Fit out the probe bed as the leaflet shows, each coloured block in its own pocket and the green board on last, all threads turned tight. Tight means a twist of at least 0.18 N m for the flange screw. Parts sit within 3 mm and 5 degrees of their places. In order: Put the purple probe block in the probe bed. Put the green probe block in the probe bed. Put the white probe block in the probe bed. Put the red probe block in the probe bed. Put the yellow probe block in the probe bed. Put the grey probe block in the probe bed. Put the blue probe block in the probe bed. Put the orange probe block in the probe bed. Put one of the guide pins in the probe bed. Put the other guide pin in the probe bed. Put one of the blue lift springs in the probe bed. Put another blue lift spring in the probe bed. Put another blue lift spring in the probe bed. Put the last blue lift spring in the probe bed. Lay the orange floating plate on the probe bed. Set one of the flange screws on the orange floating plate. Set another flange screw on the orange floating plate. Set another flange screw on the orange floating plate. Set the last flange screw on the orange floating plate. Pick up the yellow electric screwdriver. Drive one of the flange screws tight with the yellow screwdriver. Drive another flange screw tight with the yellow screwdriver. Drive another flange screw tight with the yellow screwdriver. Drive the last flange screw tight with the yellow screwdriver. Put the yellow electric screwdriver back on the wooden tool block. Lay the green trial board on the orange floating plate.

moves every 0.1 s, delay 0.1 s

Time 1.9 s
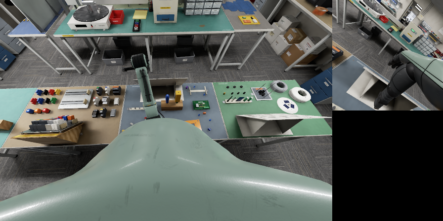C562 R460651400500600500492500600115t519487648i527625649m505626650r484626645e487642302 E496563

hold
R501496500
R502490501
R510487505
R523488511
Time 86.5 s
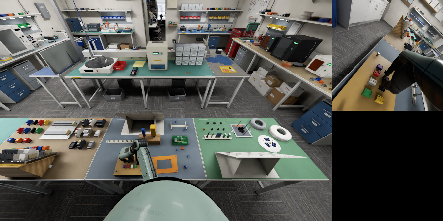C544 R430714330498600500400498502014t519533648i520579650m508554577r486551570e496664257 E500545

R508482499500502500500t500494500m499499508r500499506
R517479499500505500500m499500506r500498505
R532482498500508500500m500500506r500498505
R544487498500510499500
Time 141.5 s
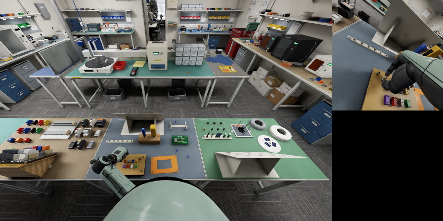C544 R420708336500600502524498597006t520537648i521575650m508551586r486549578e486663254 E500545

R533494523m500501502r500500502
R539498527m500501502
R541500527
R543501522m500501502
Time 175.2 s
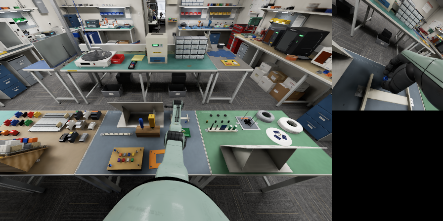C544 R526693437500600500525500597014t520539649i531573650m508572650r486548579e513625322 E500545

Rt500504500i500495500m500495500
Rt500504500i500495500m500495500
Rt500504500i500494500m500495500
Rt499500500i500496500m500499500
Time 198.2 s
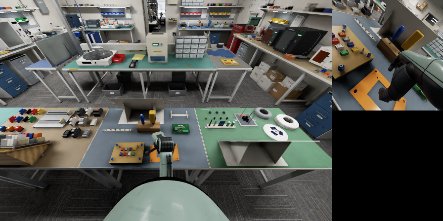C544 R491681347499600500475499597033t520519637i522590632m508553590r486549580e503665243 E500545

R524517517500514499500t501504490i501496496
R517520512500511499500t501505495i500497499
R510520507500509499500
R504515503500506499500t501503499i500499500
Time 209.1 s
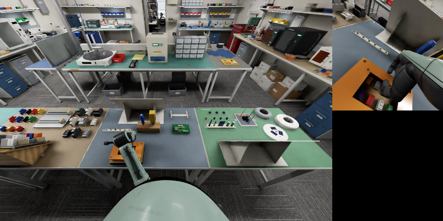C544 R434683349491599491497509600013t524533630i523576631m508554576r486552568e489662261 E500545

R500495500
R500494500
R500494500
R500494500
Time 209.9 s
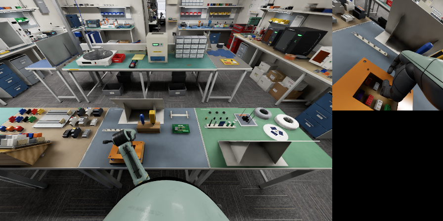C544 R434680349491599491497509600013t524533630i523576631m508554576r486552568e488662262 E500545

hold
hold
hold
R500500499500498501500
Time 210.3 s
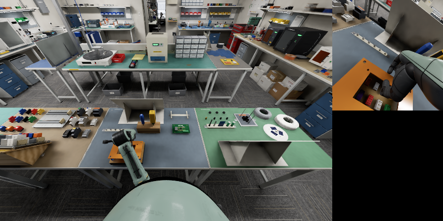C544 R434680349491599491497509600013t523533630i523576631m508554576r486552568e488662262 E500545

R500499499500497501500
R500499500500497501500
hold
R500501499
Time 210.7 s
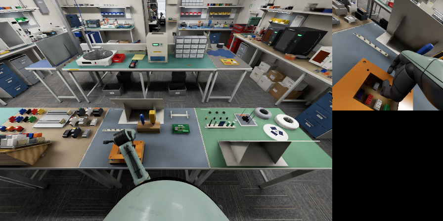C544 R434680349490599491493509599013t523533630i523576631m508554576r486552568e489662262 E500545

R500502499
R500502500
R500502500
R500502500
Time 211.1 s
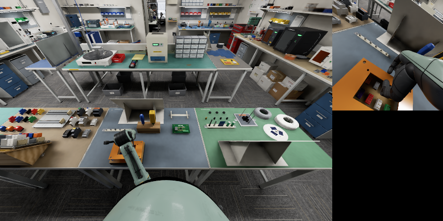C544 R434681349490599491493509599013t523533630i523576631m508554576r486552568e489662262 E500545

R500502500
hold
hold
hold
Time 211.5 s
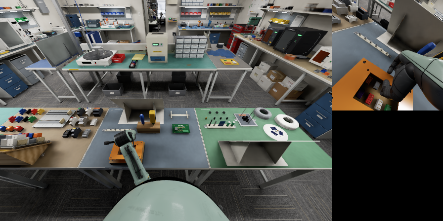C544 R434682349490599491493509599013t523533630i523576631m508554576r486552568e490662261 E500545

R500501500
R500502500501501501500
R500503500
R500503500500501501500
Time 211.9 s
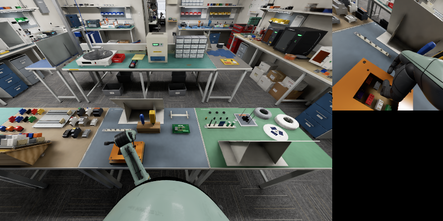C544 R434682349489599492494508599013t523533630i523576631m508554576r486552568e490662260 E500545

R500503500
R500502500
R500502499
R500502499
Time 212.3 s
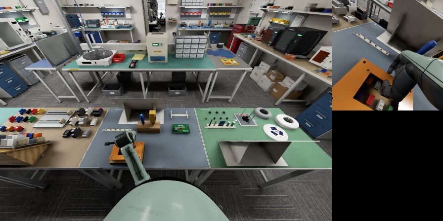C544 R434684349489599491494508600013t523533630i523576631m508554576r486552568e491662260 E500545

R500502500
R500502500
hold
hold
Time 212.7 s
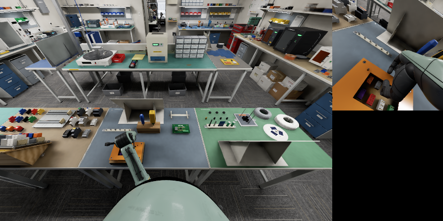C544 R434685349489599491494508600013t523533630i523576631m508554576r486552568e491663259 E500545

hold
R500500500t500509496i502492497
Rt499500500i500499500
Rt500499500i500501500
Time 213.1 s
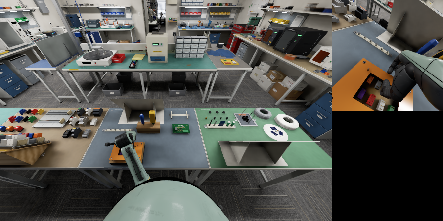C544 R434685349489599492494508600013t523533630i524576631m508554576r486552568e491663259 E500545

hold
Rt500498500i500502500
Rt500498500
Rt500496500i499506500m500499506r500498505
Rt500496499i499507499m500500507r500497508
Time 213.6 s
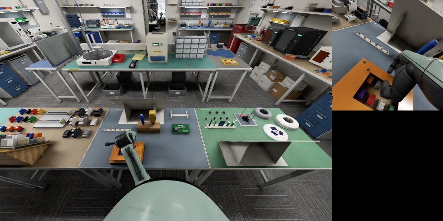C544 R434685349489599491494508600019t523529630i523581631m508553579r486551570e491663260 E500545

Rt499498499m500500507r500497508
Rm500500507r500499506
Rm500499506r500500504
Rm500499505r500500503
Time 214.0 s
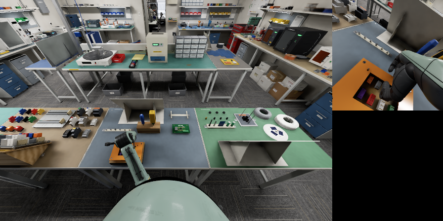C544 R434685349489599491494508600022t522528629i522585630m508553587r486549578e491663260 E500545

hold
hold
R500497500
R500491500
R497486504501498499500
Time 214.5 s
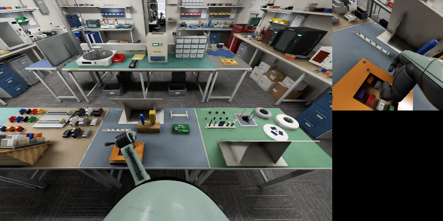C544 R434683349489599491494508600021t522528629i522585630m508553589r486549579e490662260 E500545

R491484512501495499500
R484487523501491499500
R477494532501486498500
R474498538502483498500
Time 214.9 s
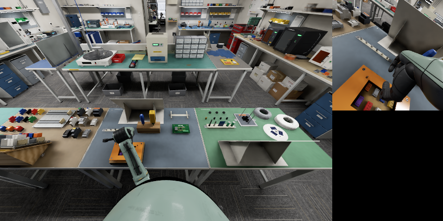C544 R427678358492599492480507598021t522528629i522585630m508553590r486549579e484659270 E500545

R473499539503483498500
R473500539503483498500
R473501538504482499500
R473504538504482500500
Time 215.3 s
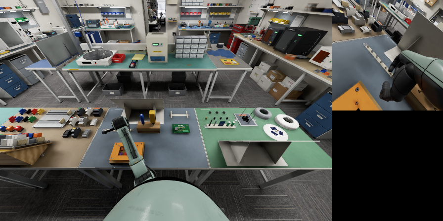C544 R416678373498600493458505591021t522528629i522585630m508553590r486549579e476651286 E500545

R474509538504483500500
R477515533504484500500
R481521526504485500500
R488523517503488501500
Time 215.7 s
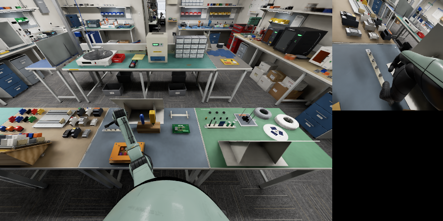C544 R405683388501600497436503577021t522528629i522585630m508553590r486549579e470641298 E500545

R495519508502493501500
R499513502502497501500
R500507500
R500503500
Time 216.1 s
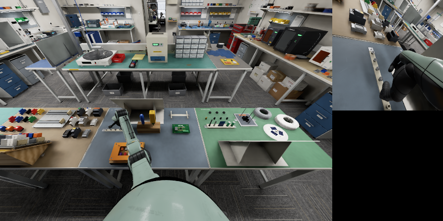C544 R403690392500600499428501570021t522528629i522585630m508553590r486549579e470639300 E500545

hold
hold
hold
hold
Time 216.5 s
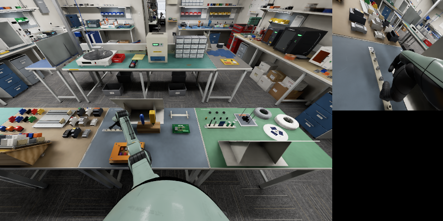C544 R403691392500600500429500570021t522528629i522585630m508553590r486549579e470640300 E500545

hold
R499503497t500504499i500497500
R497507495t500505499i500495500
R497509496501499500500t500505500
R498509498i500495500
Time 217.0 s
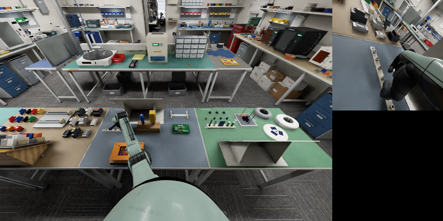C544 R402693391500600500428500570015t522532628i523581630m508553590r486549579e470641299 E500545

R500509499500500500500i500496500
R500507500t500501500
R500503500i500499500
Rt501501499i501497499m500500499
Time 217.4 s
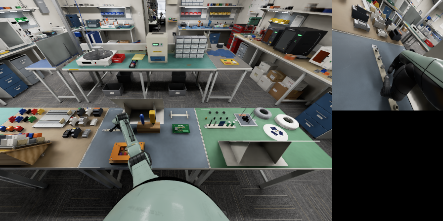C544 R402696390500600500428500570011t522534629i523577630m508553589r486549579e470641298 E500545

Rt501500500i500500501m500500501
Rt500501500i500499500m500499500
Ri500501500m500500501
Ri500501500
Rt500501500i500498500
Rt500505500i500495500
hold
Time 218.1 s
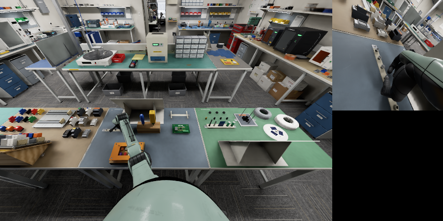C544 R402696390500600500428500570008t522536629i524575631m508552590r486549579e470641298 E500545

Ri501495500
Ri501495500
Rt500501500i501495500
Rt500502500i500495500
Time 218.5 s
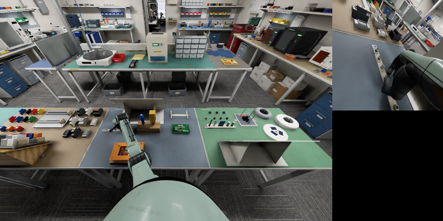C544 R402696390500600500428500570001t522540629i525568631m508552590r486549579e470641298 E500545

Rt500504500i500495500
Rt500501499i500499499m500500499
Rt501503498i501497498m500500497r500500497
Ri501497497m500499496
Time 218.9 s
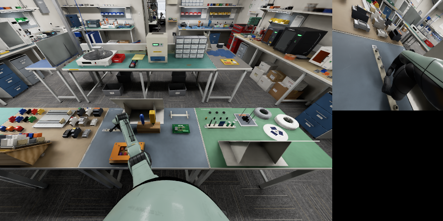C544 R402696391500600500428500570000t522541629i525567631m508552590r486549579e470641298 E500545

Rt501504498i501496498m500500496r500500496
Rm500500496r500500497
Rt500504499m500500496r500500497
Rm500500496r500500497
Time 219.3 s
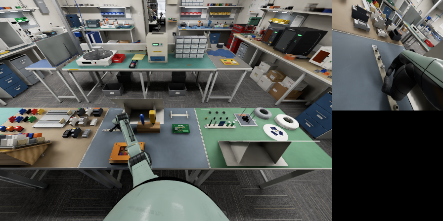C544 R402696390500600500428500570000t523541629i525567631m508552584r487549575e470641298 E500545

R500496500m500500496r500501497
R501490500
R502481498t500504498m500501497r500501498
R504475495
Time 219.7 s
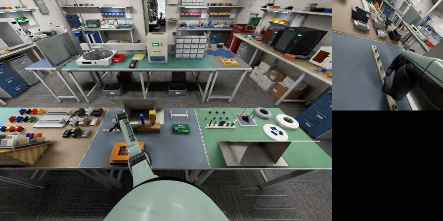C544 R402692390500600500428500570000t522541629i525567631m508553579r486550571e471641298 E500545

R509470489r500501498
R515468482
R522472474
R527478468
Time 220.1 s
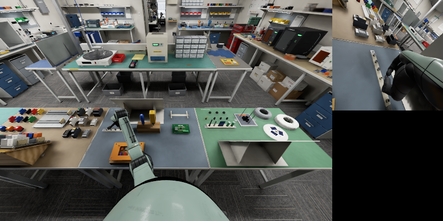C544 R409678382500600501428499570000t522541629i525567631m508553578r486551569e475646292 E500545

R531484464
R532488461
R533493460
R534497460
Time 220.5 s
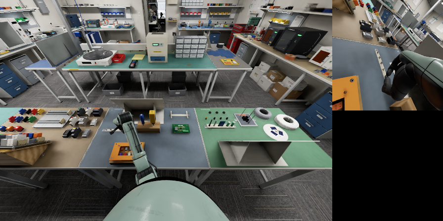C544 R423672366499600502428498570000t522541629i525567631m508553578r486551569e483655280 E500545

R534499459
R534500459498499499500
R534501459
R534501459
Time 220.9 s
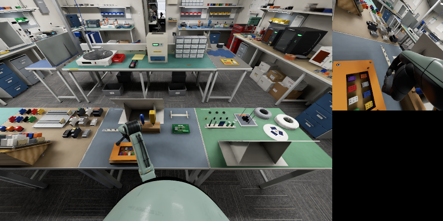C544 R438672348499600501428499569000t522541629i525567631m508553578r486551569e493662264 E500545

R534501460
R533502460
R529503464
R525505470
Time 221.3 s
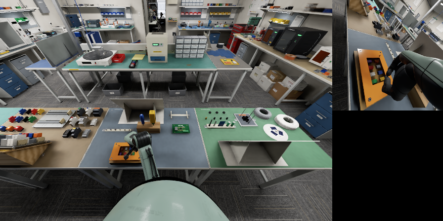C544 R453672331499600501428499569000t522541629i525567631m508553578r486551569e501665247 E500545

R517508480
R509510490
R503508496
R501504499
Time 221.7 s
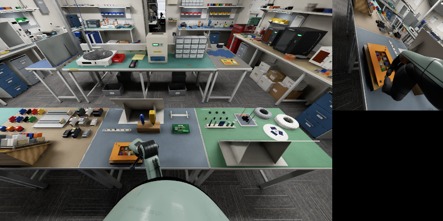C544 R458675325500600500428500569000t522541629i525567631m508553578r486551569e504665238 E500545

R500502500
hold
hold
hold
hold
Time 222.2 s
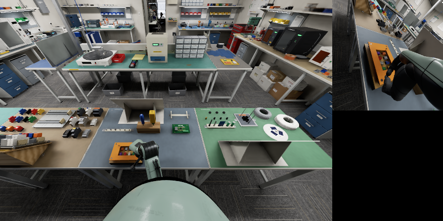C544 R458676325500600500428500569000t522541629i525567631m508553578r486551569e504665238 E500545

R500504501
R500508501
R501510500
R501510500501500500500
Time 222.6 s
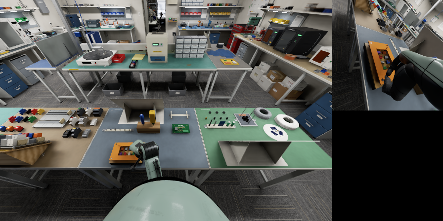C544 R458680325500600500428500569000t522541629i525567631m508553578r486551569e505665237 E500545

R500508500
R499506500
R500504500
R500503500
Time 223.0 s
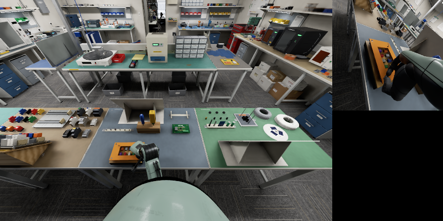C544 R458682325500600501428500569000t522541629i525567631m508553578r486551569e505665235 E500545

R500502500
R500502500
hold
hold
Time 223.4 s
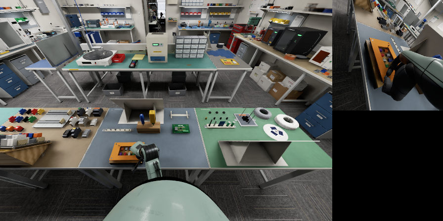C544 R458683325500600501428500569000t522541629i525567631m508553578r486551569e505665234 E500545

hold
R500500500i500497498m500500501r500500501
R500501500t500500499i499502499m500499505r500499504
Rt500496500i499508500m500500507r500499506
Rt500494500i499510500m500500505r500499507
